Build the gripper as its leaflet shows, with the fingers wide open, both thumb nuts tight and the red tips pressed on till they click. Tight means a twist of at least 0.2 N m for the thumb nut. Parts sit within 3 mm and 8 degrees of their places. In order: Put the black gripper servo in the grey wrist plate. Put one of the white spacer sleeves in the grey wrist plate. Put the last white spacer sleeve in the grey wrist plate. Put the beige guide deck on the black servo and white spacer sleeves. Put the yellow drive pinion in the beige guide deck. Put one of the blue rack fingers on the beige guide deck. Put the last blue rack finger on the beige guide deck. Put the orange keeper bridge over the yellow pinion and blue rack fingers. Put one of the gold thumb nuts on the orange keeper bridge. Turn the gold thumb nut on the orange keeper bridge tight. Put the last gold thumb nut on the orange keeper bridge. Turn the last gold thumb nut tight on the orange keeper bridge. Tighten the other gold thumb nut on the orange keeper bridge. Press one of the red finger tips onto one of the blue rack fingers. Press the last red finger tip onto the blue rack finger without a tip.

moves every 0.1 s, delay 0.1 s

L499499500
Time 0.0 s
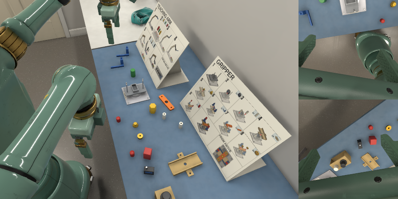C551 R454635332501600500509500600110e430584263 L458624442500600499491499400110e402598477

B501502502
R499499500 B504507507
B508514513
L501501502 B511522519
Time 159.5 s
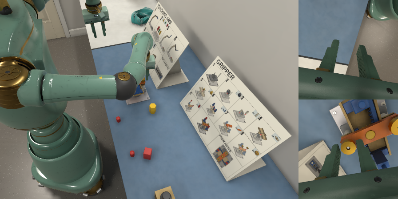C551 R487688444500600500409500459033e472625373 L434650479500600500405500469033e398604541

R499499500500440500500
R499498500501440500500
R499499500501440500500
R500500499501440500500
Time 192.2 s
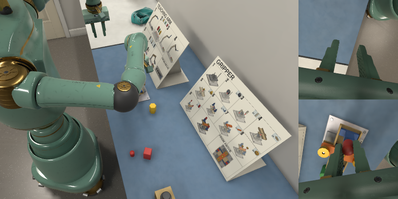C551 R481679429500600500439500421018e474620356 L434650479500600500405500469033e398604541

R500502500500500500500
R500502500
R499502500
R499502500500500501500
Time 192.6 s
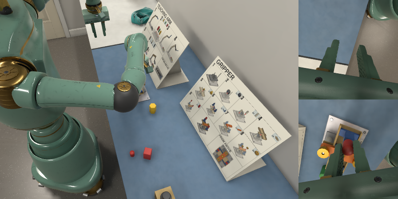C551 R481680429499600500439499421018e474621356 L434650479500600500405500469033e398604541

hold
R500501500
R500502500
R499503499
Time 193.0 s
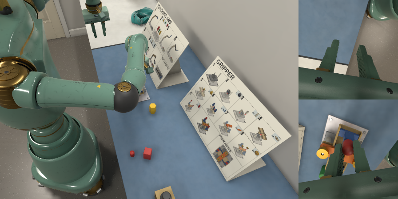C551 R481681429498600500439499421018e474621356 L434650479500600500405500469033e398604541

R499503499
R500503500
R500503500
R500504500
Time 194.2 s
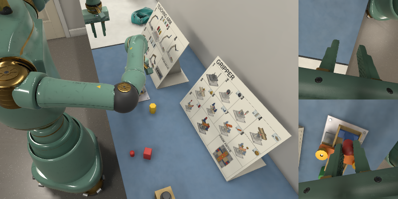C551 R481682429498600499439498421018e474622357 L434650479500600500405500469033e398604541

hold
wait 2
R501499498501500499500
R501497497501500498500
hold
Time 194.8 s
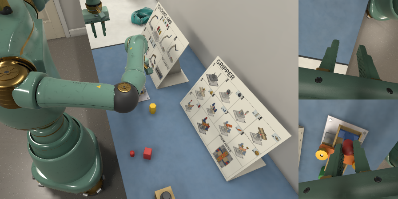C551 R481681428499600500439500421018e474622356 L434650479500600500405500469033e398604541

R501498499
R501500501
R500502501
R500504501
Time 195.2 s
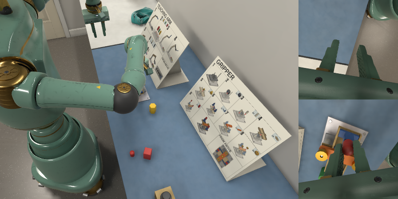C551 R481682428500600500439500421018e474622356 L434650479500600500405500469033e398604541

R500505501
R501507501
R501508500
R501506500
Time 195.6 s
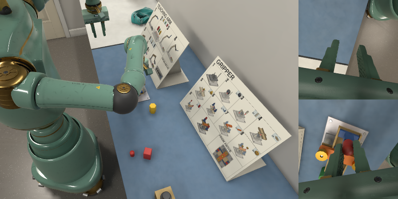C551 R481682428500600500439500421018e474622356 L434650479500600500405500469033e398604541

R501504500
R501503501
hold
hold
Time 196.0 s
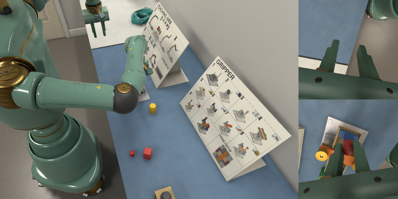C551 R481682428500600500439500421018e474622356 L434650479500600500405500469033e398604541

R501499501
R501496501501501499500
R501495501
hold
hold
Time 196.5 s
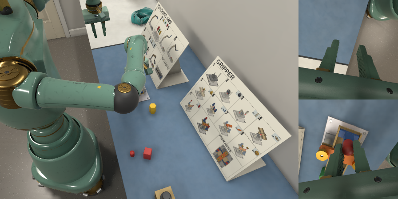C551 R481681428500600500438500422018e474621356 L434650479500600500405500469033e398604541

hold
hold
R500504500499499500500
R500509500
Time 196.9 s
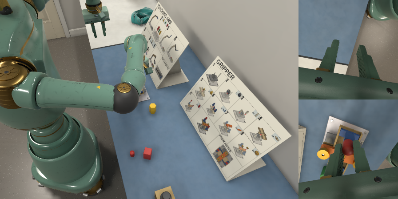C551 R481681428500600500438500421018e474621356 L434650479500600500405500469033e398604541

R500510500
R501509500
R501507500
R501505500
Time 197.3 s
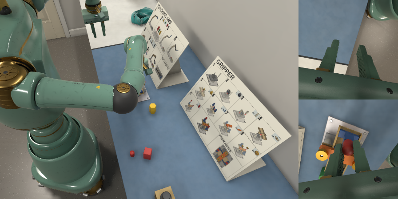C551 R481682428500600500438500421018e474622356 L433650479500600500405500469033e398604541

R501504500
hold
hold
R500500500
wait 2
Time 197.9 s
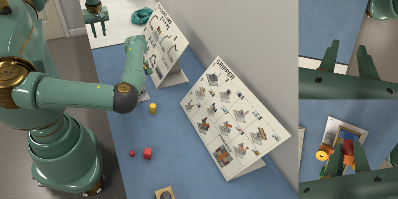C551 R481682428500600500439500421018e474622356 L434650479500600500405500469033e398604541

hold
R499499500
hold
hold
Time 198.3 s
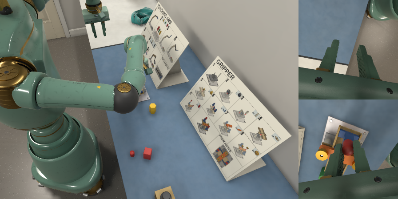C551 R481681428500600500438500421018e474622356 L434650479500600500405500469033e398604541

hold
R500500500500500500515
R500500500500500500512
hold
hold
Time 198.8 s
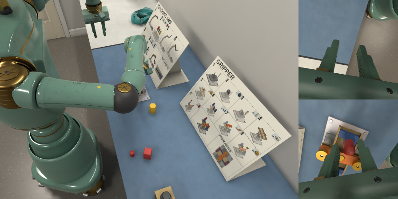C551 R481682428500600500438500421030e474622356 L434650479500600500405500469033e398604541

R500496499
R500485500
R502476495
R508484474
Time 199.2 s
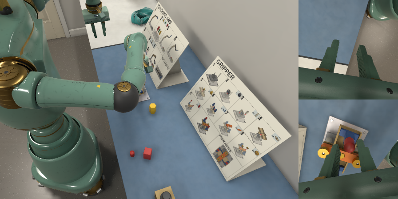C551 R482675427501600500439500421030e475618355 L434650479500600500405500469033e398604541

R514499453500500500512
R518512441
R517518440
R513520440
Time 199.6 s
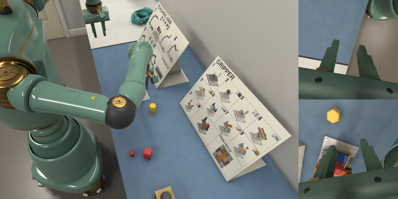C551 R488679405500600500439500421042e471619335 L434650479500600500405500470033e398604541

R508520439
R502520438
R495520439
R487520440
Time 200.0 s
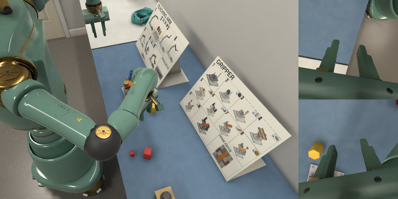C551 R490688380501600500439500421042e461621314 L434650479500600500405500469033e398604541

R483519442
R483517447
R485515454
R487512462
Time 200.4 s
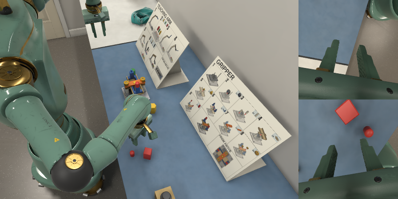C551 R483696357501600500439500421042e446620298 L434650479500600500405500469033e398604541

R490509472
R494505485
R498501495
hold
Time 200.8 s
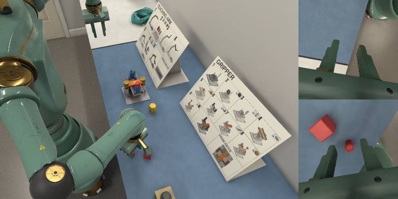C551 R480698350500600500439500421042e440619294 L434650479500600500405500469033e398604541

hold
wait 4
R493504507
R487509513
R489516511
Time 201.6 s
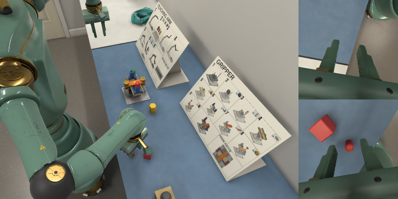C551 R478700353500600500439500421042e441620295 L434650479500600500405500469033e398604541

R494522506
R498521501501500501500
R499517500
R500510500500500500500
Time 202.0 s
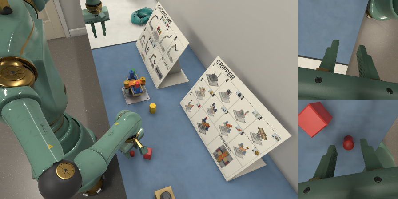C551 R476708354500600500439500421042e443624296 L434650479500600500405500469033e398604541

R499505500
R499502500
hold
hold
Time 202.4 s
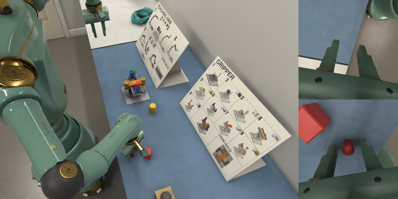C551 R476710354500600500439500421042e443624297 L434650479500600500405500469033e398604541

R500499500500500500467
hold
hold
hold
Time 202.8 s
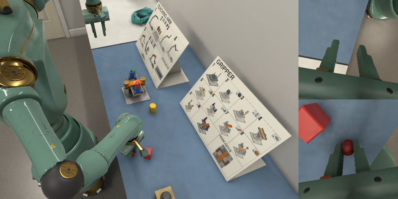C551 R476710354500600500439500421019e443624297 L434650479500600500405500469033e398604541

R500498500
R500489500
R500477500
R499468500
R500467500
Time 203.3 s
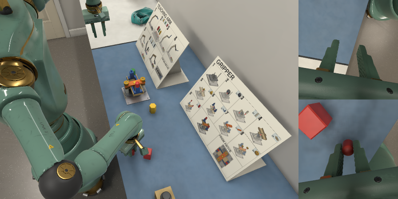C551 R476702354500600500439500421019e442621295 L434650479500600500405500469033e398604541

R500478500
hold
R499499500
hold
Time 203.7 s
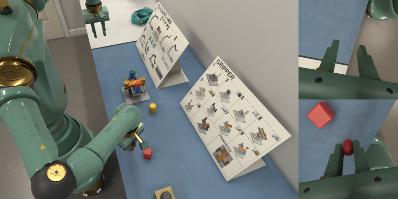C551 R477696354500600500439500421019e441620294 L434650479500600500405500469033e398604541

R499497501500499500500
R500486506500497500500
R500472513500494500500e506491503
R499459520500489500500
